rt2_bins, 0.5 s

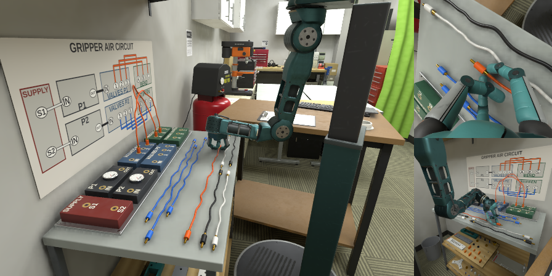R 404 11 879, 20 -45 -87, -35 80 -49, 27, tips 0 30 107, 15 9 152, -15 9 152. Base. Camera -162 966 1350, 52 -78 -36, -83 -56 0

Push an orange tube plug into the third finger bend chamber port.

0 128 127 128 128 128 128 250 128 128 128 113 120 119 142 120 120 128 128 128
